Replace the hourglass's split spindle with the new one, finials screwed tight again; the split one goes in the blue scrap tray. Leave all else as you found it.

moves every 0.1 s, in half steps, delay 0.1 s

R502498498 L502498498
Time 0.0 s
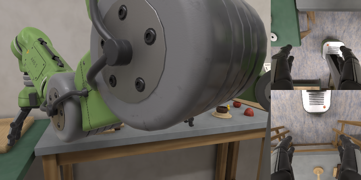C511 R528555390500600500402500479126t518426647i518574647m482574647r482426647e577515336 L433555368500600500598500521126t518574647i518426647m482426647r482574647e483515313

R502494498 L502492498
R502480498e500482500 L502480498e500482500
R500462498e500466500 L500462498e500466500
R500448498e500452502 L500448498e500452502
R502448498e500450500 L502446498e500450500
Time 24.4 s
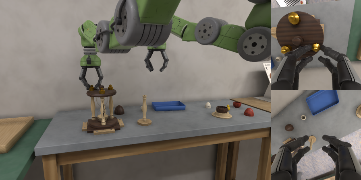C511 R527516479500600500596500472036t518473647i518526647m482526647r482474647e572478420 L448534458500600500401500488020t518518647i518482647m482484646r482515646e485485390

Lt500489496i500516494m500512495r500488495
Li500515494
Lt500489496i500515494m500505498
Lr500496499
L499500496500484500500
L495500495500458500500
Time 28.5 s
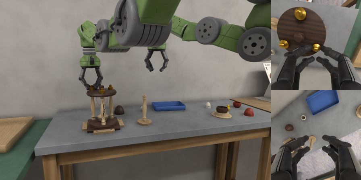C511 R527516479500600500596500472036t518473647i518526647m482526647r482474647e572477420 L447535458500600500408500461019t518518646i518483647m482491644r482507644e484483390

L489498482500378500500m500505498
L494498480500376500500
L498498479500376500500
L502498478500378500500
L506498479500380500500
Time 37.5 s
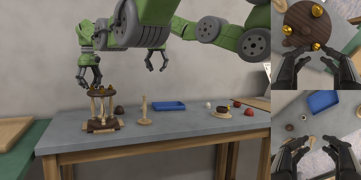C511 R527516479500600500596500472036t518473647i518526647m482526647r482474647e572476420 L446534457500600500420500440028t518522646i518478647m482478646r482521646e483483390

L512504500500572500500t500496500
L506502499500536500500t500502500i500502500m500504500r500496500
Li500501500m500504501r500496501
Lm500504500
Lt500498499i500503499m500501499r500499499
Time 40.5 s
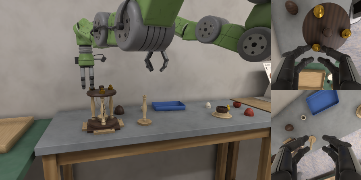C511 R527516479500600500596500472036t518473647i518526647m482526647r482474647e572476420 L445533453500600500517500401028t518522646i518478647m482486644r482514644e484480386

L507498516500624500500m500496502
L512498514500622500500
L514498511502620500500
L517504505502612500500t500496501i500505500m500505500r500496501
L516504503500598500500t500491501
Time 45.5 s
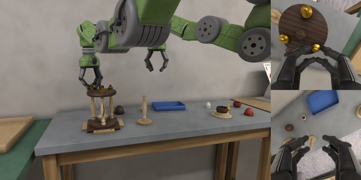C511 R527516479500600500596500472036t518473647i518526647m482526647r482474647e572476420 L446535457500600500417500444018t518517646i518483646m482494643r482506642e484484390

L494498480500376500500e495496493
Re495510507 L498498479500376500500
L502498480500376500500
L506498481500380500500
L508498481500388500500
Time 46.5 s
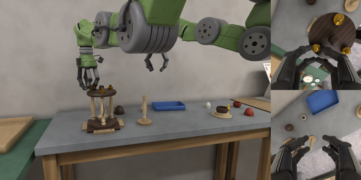C511 R527516479500600500596500472036t518473647i518526647m482526647r482474647e572478420 L446534450500600500575500434019t518518647i518482647m482493643r482507643e485480383

L500494500500516500500t500502499i500498499m500497499r500503499
L497492504500544500500t500503500i500497500m500497500r500503500
L495492507500574500500t500503500i500497500m500497500r500503500
L494496509500600500500t500502500i500499500
Re497498504 L495498513500614500500t500501500m500493502r500506502e490514520
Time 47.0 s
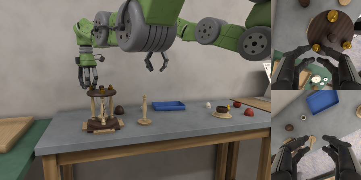C511 R527516479500600500596500472036t518473647i518526647m482526647r482474647e572478420 L445533451500600500554500416026t518521647i518479647m482490643r482510643e484480385

L499500514500620500500m500492503r500508503
L503498515500624500500m500491503r500509503
L507496516502624500500i500499500m500494502
L512500512502622500500m500496501r500504501
L514500511500620500500
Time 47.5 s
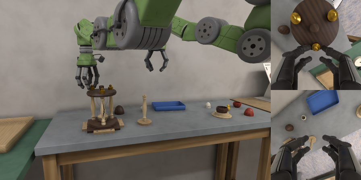C511 R527516479500600500596500472036t518473647i518526647m482526647r482474647e572477420 L445533455500600500453500412027t518522647i518479647m482481646r482519646e483483389

L517502507500612500500t500495500i500505500m500504501r500496501
L516504503500600500500m500504500r500496500
L512504500502572500500t500495500i500505500m500505500r500495500
L506502499502534500500t500500499i500502500m500506500r500495500
Lt500497499i500504499m500503499r500497499
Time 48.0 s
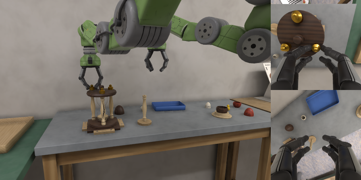C511 R527516479500600500596500472036t518473647i518526647m482526647r482474647e572477420 L448534458500600500401500484021t518518647i518481647m482483647r482517647e484486390

L503500496500500500500t500494498i500509497m500507497r500493497
L499498496500486500500t500490497i500514495m500511495r500489495
L495498495500460500500t500490496i500514494m500511495r500489495
L491498492500428500500t500489496i500514495m500508497r500492497
Re497498504 L488498490500402500500i500515495e492490499
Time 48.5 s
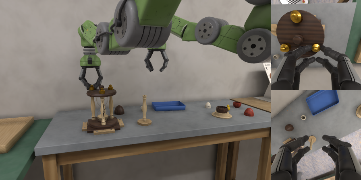C511 R527516479500600500596500472036t518473647i518526647m482526647r482474647e572477420 L448535458500600500403500476018t518517646i518483646m482493643r482507643e484485390

L488498486500386500500r500496499e493492497
L489496482500378500500e493492495
L494498480500376500500
L498498479500376500500
L502498478500378500500
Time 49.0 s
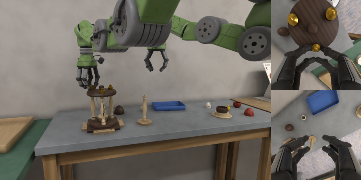C511 R527516479500600500596500472036t518473647i518526647m482526647r482474647e572477420 L445534455500600500467500406018t518517646i518483647m482494643r482506643e483484388

L504496478500378500500
L508496481500386500500
L509498485500398500500
L510498488500416500500
L510498492500438500500
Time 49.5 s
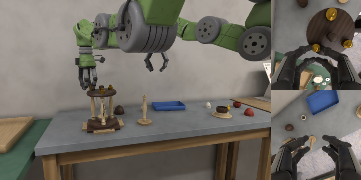C511 R527516479500600500596500472036t518473647i518526647m482526647r482474647e572477420 L445534450500600500564500423018t518517646i518483647m482494643r482506643e485481384

L507496495500460500500
L503494496
L502488498
L502482498
L503482496
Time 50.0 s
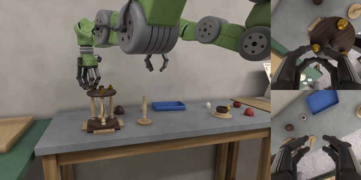C511 R527516479500600500596500472036t518473647i518526647m482526647r482474647e572477420 L446533450500600500585500447018t518517646i518483647m482494643r482506643e486479383

L501486496
L501492496
hold
hold
hold
hold
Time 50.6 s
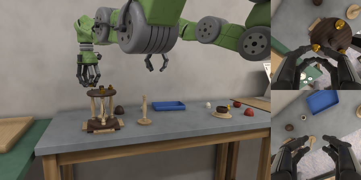C511 R527516479500600500596500472036t518473647i518526647m482526647r482474647e572477420 L446531450500600500585500447018t518517646i518483647m482494643r482506643e486477383

hold
L501484496
L495472493500504500500
L481472482500512500500
L467482471500520500500e480500490
L451490458500530498500e472510485
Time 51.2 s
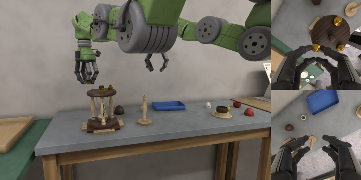C511 R527516479500600500596500472036t518473647i518526647m482526647r482474647e572477420 L444527447500600500581500442018t518517646i518483647m482494643r482506643e485475382

Re497500504 L439496446500538500500e469516482
L432498438500544500500
L433500434500546500500
L437500433500548500500
L442500432500548500500
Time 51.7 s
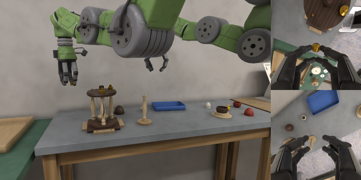C511 R527516479500600500596500472036t518473647i518526647m482526647r482474647e572477420 L427526434500600500556500417018t518517646i518483647m482494643r482506643e478479376

L446502433500548500500
L451512436500550502500
L461530448500556502500
L471550460498560500500
L484568477498560500500
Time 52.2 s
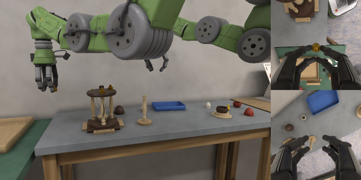C511 R527516479500600500596500472036t518473647i518526647m482526647r482474647e572477420 L414531418500600501512500401018t518517646i518483647m482494643r482506643e472484369

L494578491500556502500
L502586502502554502500
L505588507502554502500
L507588507500554502500
L507586507500552502500
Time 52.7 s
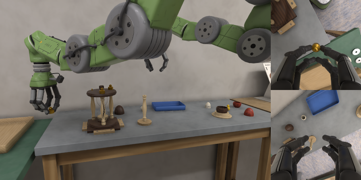C511 R527516479500600500596500472036t518473647i518526647m482526647r482474647e572477420 L413552417501600500463500407018t518517646i518483647m482494643r482506643e471497367

L507580505502546500500t500490497i500515494
L507572503502538500500
L506562503502526502500
L506554503502514502500
L504542501
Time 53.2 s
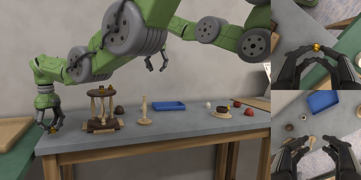C511 R527516479500600500596500472036t518473647i518526647m482526647r482474647e572477420 L413572419501600500434500425018t518517647i518483647m482494643r482506643e472504368

L504532499t500492498i500512496m500503499r500497499
L502518498t500497499i500504499m500501500r500499500
Lt500501500i500499500m500499500r500501500
Lt500502500i500499500m500499500r500501500
Lt500502500i500498500m500498500r500502500
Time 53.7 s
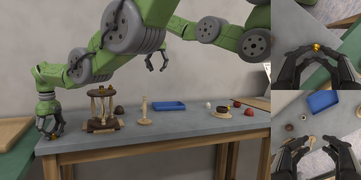C511 R527516479500600500596500472036t518473647i518526647m482526647r482474647e572477420 L414578419500600500433500425020t518518647i518482647m482493643r482507643e471505368

Lt500503500i500498500m500497500r500503500
Lt500507500i500494500m500492501r500509501
Lt500510500i500491500m500487502r500513502
Lt500510500i500490500m500487502r500513502
Lt500508500i500491500m500490502r500509502
L504498499i500493500r500506501
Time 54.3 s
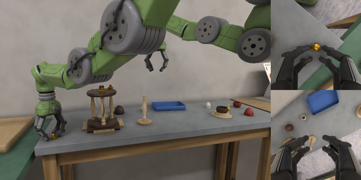C511 R527516479500600500596500472036t518473647i518526647m482526647r482474647e572477420 L413578419500600500433500425034t518526646i518476646m482481645r482519645e471505368

L502482498t500501500i500498500m500496501
L502464498500502500500t500498500i500503500m500502500r500498500
L500438498500510500500t500493499i500511498m500508498r500492498
L501420496500522500500t500490498i500515497m500514496r500486497
L497404493500538500500t500498501i500501501m500497501r500503501
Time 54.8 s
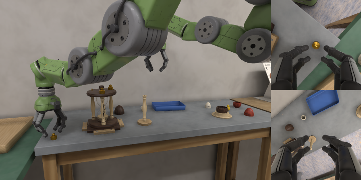C511 R527516479500600500596500472036t518473647i518526647m482526647r482474647e572477420 L413571419500600500431500427037t518528646i518474646m482478646r482522646e472504368

Re497498504 L498404491498550500500t500501501r500508502e489478506
L495402495498556500500
L494402497498558500500
L494402497500558498500
L500404500500558498500i500499500
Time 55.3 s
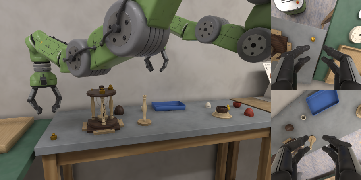C511 R527516479500600500596500472036t518473647i518526647m482526647r482474647e572476420 L412547418499600500408499462033t518525646i518476647m482476647r482525646e470499368

L515414509498560500500
L535426521498562500500
L558448529498560500500
L573468536500554500500
L584486538500548498500
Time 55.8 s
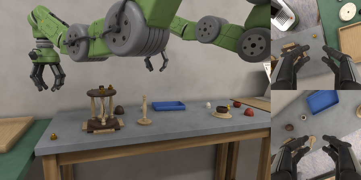C511 R527516479500600500596500472036t518473647i518526647m482526647r482474647e572476420 L417527421499600500401499514034t518525646i518475647m482475647r482525646e471490371

L589494535498546498500
L590500531498544498500
L588500529500544500500
L589498525500544500500
L588498521500544498500
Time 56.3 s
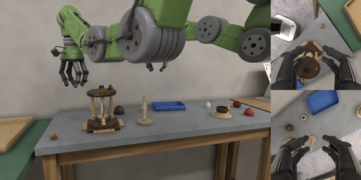C511 R527516479500600500596500472036t518473647i518526647m482526647r482474647e572476420 L439526430499600500415499553034t518525646i518475647m482475647r482525646e484491373

L581498515498540498500
L569500511498534498500
L551498508500524498500
L534500502500516498500
L516498499500508500500
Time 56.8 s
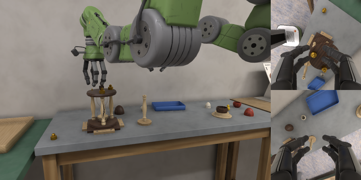C511 R527516479500600500596500472036t518473647i518526647m482526647r482474647e572476420 L458526435500600500437500578034t518525646i518475647m482475647r482525646e493491372

hold
L500498498
hold
hold
hold
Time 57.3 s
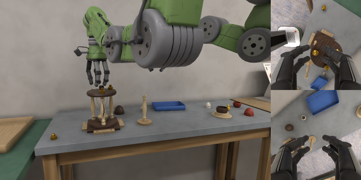C511 R527516479500600500596500472036t518473647i518526647m482526647r482474647e572476420 L460526435500600500440500580034t518525646i518475647m482475647r482525646e495491371

hold
hold
L502498500
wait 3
L501508496t500499499i500503499m500503499r500498499
L501520496t500495499i500508498m500508498r500492498
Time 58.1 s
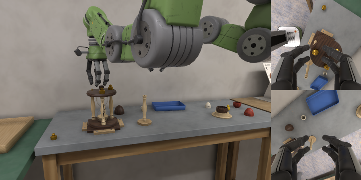C511 R527516479500600500596500472036t518473647i518526647m482526647r482474647e572476420 L460526435500600500440500580034t518525646i518475647m482475647r482525646e495491372

L501532496t500499500i500502500m500502500r500498500e500520498
L502536498t500496500i500506499m500506499r500494499e501516494
L503532496t500501501i500497501m500497501r500503501e501514494
L500522498t500499501i500501501m500501501r500500501e500510498
L500510498t500494501i500503501m500503501r500498501e500504500
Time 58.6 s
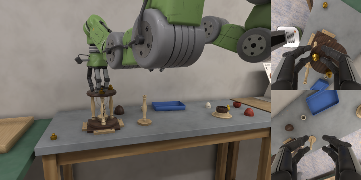C511 R527516479500600500596500472036t518473647i518526647m482526647r482474647e572477420 L460534435500600500440500580026t518522646i518480646m482480646r482521646e495495371

Lt500495500r500492500e500498502
Lt500494500i500505500m500501500r500495500
Lt500495500i500505500r500495500
Lt500497499i500504499m500506498r500497499
Lt500495498i500507497m500512496r500492497
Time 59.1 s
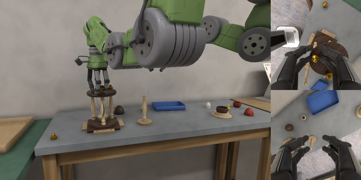C511 R527516479500600500596500472036t518473647i518526647m482526647r482474647e572476420 L460535435500600500440500580013t518514647i518485647m482480647r482517647e495495370

Lt500493496i500511494m500517494r500487494
Lr500487495
L503498496500496500500i500506497r500487495
L503498494500472500500
L506498491500442500500t500502501i500498502m500511496r500491497
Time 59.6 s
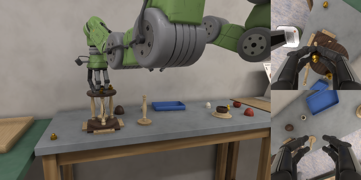C511 R527516479500600500596500472036t518473647i518526647m482526647r482474647e572476420 L460535435500600500437500578000t518508643i518494642m482482647r482517646e495495370

L510498490502412500500t500505502i500493503m500506498r500497499
L514498490502392500500t500503501i500496502m500508497r500494498
L518498493500380500500t500498499i500502499m500514495r500489496
L519498496500378498500t500495498i500507497m500516494r500487495
L518498499500376498500
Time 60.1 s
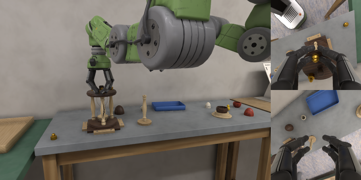C511 R527516479500600500596500472036t518473647i518526647m482526647r482474647e572476420 L464535433500600500400500502002t518510644i518491643m482482646r482517646e498491367

L518498503500376500500
L515498507500378500500i500502499r500487495
L513498509500384500500t500505502i500493503m500506498r500496499e502488509
L509498508500394498500e498496510
L507498507500410498500m500505499e498500512
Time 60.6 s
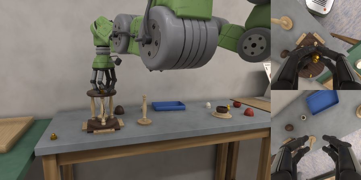C511 R527516479500600500596500472036t518473647i518526647m482526647r482474647e572477420 L467535435500600500450500413002t518510644i518492643m482482647r482517646e500485366

L504498503500446500500t500504501i500495501m500504499r500498499e499500508
L502498498500480500500t500507501i500493501m500500499r500502499
L501496496t500509501i500491501m500497499r500504500
L501494496500504500500t500507501m500497500r500505501
L501492494500528500500i500495501m500497500
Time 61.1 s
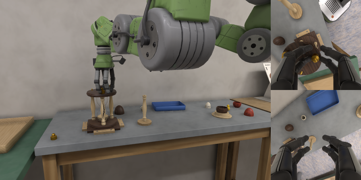C511 R527516479500600500596500472036t518473647i518526647m482526647r482474647e572477420 L468535436500600500481500402022t518520646i518481646m482479646r482519646e500485367

L500492492502558500500m500499500r500502500
L496496487502588500500
L492498486500608500500
Re497498504 L488500486500620500500e491528504
L484498489500624500500e489528506
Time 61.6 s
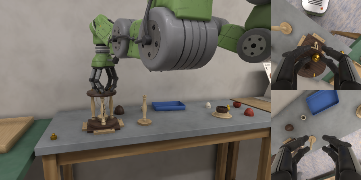C511 R527516479500600500596500472036t518473647i518526647m482526647r482474647e572477420 L467533434500600500423500436027t518522647i518478647m482478646r482522646e500488366

L483500491500624502500e488516508
L482500497500624502500e491502506
L484500501500620500500
L485500503500616500500t500497500i500503500m500502500r500498500e488502510
Re497498504 L487504504500606500500t500495500i500505500m500505500r500492500e490510512
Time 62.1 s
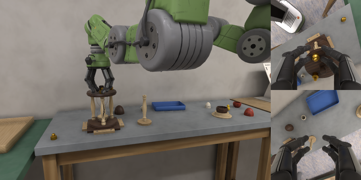C511 R527516479500600500596500472036t518473647i518526647m482526647r482474647e572477420 L462534434501600500408501539027t518522647i518478647m482478646r482522646e497492367

L491504504502590500500t500495500i500505500r500491500e492506511
L495504503502554500500t500495500i500505500m500505500r500496500e495502507
Lt500495500i500505500m500499500r500502500
L503500496500502502500t500498499i500504499m500504499r500495498
L503500496500494502500t500496498i500507497m500509497r500490497
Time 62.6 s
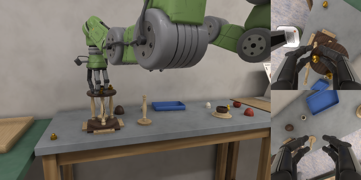C511 R527516479500600500596500472036t518473647i518526647m482526647r482474647e572477420 L460535435501600500440500580013t518514647i518485647m482481647r482519647e496492369

L505498495500472500500t500494497i500511495m500514495r500484495
L508498491500442500500t500494497m500514495r500484494
L512498490500412500500
L516498491500392500500
L520498494500382500500
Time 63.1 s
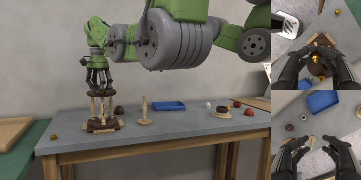C511 R527516479500600500596500472036t518473647i518526647m482526647r482474647e572477420 L462535434500600500410500544000t518508643i518495642m482483646r482517646e497491367

L521498496500378500500t500505502i500493503m500504499r500495499e509484494
L520498502500376500500e507488497
L519498506500376500500t500503501i500495501m500506498r500492497
L517498507500378498500t500497499i500504498m500512496r500487495e503490507
L514498511500382498500t500494498i500508497m500514495r500485494e500498510
